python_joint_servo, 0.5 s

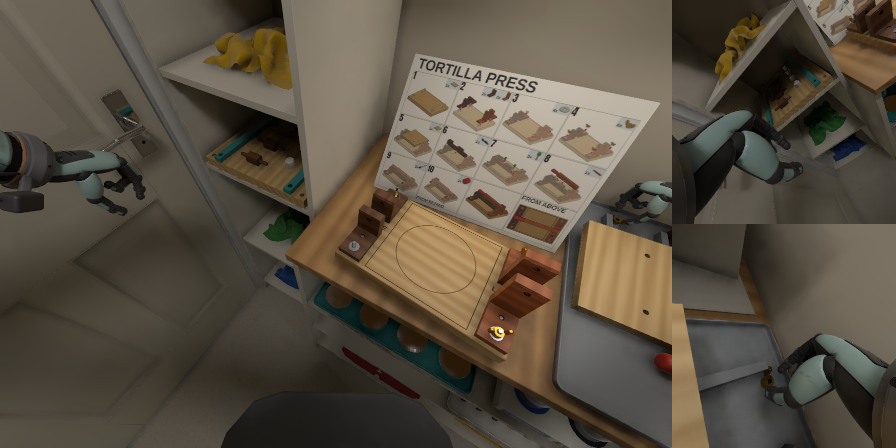R joints 50 81 -56 45 136 -53 -26, 533 -642 33, 0 0 -100, 100 4 0, 13, tips 13 21 104, 13 57 106, 6 37 62. L joints 76 111 -68 128 106 -51 34, 431 336 178, 0 0 -100, -93 36 0, 12, tips 12 -22 104, 13 -57 106, 6 -36 62. Torso joints 230. Base. Camera 146 1 497, 61 1 -80, 1 -100 0
right.servo_j([0.877, 1.409, -0.972, 0.788, 2.382, -0.924, -0.453])
right.gripper.move(0.013)
right.move_thumb(0.013, 0.021, 0.104)
right.move_index(0.013, 0.057, 0.106)
right.move_middle(0.006, 0.037, 0.062)
left.servo_j([1.326, 1.939, -1.189, 2.231, 1.850, -0.888, 0.590])
left.gripper.move(0.012)
left.move_thumb(0.012, -0.022, 0.104)
left.move_index(0.013, -0.057, 0.106)
left.move_middle(0.006, -0.036, 0.062)
torso.move(0.230)
base.move(0.000, 0.000, 0.000)

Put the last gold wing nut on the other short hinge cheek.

right.servo_j([0.883, 1.388, -1.021, 0.764, 2.422, -0.890, -0.498])
right.gripper.move(0.012)
right.move_thumb(0.013, 0.022, 0.104)
right.move_index(0.013, 0.055, 0.106)
right.move_middle(0.006, 0.036, 0.062)
left.servo_j([1.328, 1.941, -1.188, 2.232, 1.852, -0.890, 0.590])
left.move_thumb(0.012, -0.021, 0.104)
left.move_index(0.013, -0.058, 0.106)
left.move_middle(0.006, -0.037, 0.062)
